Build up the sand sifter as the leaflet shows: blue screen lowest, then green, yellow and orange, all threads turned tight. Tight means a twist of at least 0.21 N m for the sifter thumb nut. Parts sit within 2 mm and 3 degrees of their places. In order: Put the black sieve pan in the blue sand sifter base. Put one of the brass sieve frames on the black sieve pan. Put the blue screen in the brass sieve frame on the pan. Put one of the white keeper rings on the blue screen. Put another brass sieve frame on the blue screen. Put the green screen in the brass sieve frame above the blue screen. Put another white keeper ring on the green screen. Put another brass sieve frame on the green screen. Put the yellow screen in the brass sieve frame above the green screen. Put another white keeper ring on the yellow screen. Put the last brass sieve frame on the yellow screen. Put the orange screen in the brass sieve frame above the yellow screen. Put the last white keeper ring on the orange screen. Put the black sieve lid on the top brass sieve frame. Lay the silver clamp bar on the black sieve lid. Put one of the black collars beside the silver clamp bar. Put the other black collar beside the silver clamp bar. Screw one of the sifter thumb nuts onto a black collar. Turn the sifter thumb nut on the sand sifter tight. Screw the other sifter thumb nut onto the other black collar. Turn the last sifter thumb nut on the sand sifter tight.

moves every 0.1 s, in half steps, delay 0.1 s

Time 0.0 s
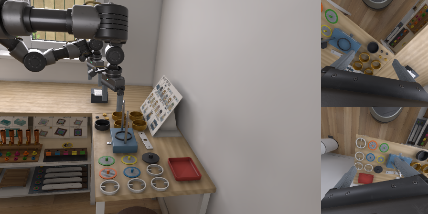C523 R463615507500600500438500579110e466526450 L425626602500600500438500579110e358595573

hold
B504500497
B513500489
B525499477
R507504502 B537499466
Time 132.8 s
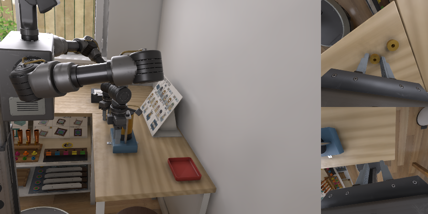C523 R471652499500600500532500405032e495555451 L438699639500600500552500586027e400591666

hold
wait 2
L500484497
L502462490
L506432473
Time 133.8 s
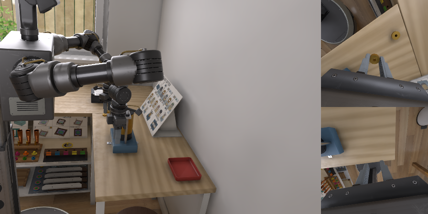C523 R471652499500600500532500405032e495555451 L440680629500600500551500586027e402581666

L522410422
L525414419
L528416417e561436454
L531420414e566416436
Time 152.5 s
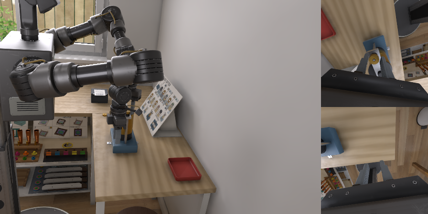C523 R471652499500600500532500405032e495555451 L477644555500600500402500520033e447539597

L500500500500370500500
L500500500500370500500e506522513
L499500501500370500500
L500500500500370500500
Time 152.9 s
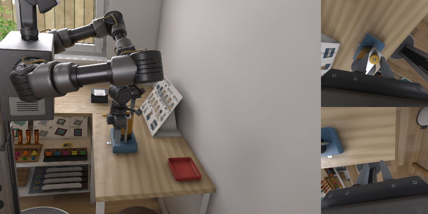C523 R471653499500600500532500405032e495555451 L477644555500600500423500436033e448544601

L499500499500370500500
L500500500500370500500e505522509
L500500500500372500500
L500500500500370500500
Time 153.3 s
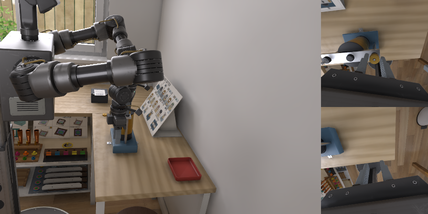C523 R471653499500600500532500405032e495555451 L477644555500600500502500400033e449549604

L499500499500368500500
L499500501501370501500e501502499
L499502501501372501500
L500500500500370500500e500498500
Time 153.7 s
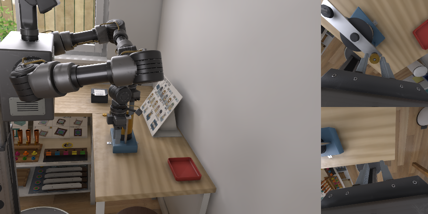C523 R471652499500600500532500405032e495555451 L477644555500600500580500440033e450553605

L499500499500370500500e499494499
L500498500500370500500
L500500500500370500500e500498500
L500500500500370500500e500500500
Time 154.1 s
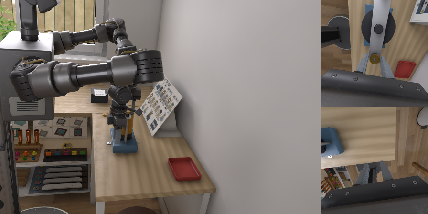C523 R471653499500600500532500405032e495555451 L477644555500600500599500514033e450553605

L500500500500372500500
L497500500500378500483e501510504
L500500500500420500500
hold
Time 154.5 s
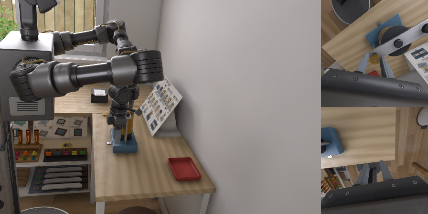C523 R471653499500600500532500405032e495555451 L477644555500600500543500590029e450554606

hold
hold
hold
L499498499500550500500e496482496
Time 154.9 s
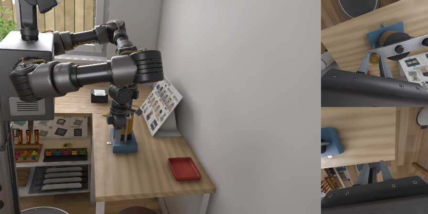C523 R471652499500600500532500405032e495555451 L477644555500600501529500596027e450554605

L499500499500600500500
L499500499500628500500
L499500499500630500500e495476491
L499500499500630500500
